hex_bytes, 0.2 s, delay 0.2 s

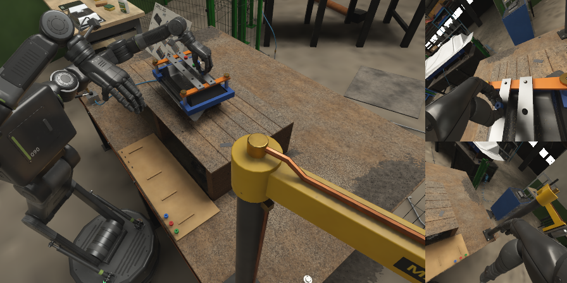R -272 451 595, -1 100 0, 94 0 -33, 96, tips 15 -12 123, 21 106 124, 4 106 125, -13 107 122, -28 104 102. L -81 686 1103, 4 100 -4, -92 5 39, 10, tips 15 -33 124, 23 -57 126, 6 -58 125, -10 -43 56, -22 -42 51. Base. Camera 1090, -4 73 69, 100 5 0

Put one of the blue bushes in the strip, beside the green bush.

800800800800800800000800800800800800800800800800800800800800800800805804804800800800FFF800800800800800800800800800800800800800800800800800800
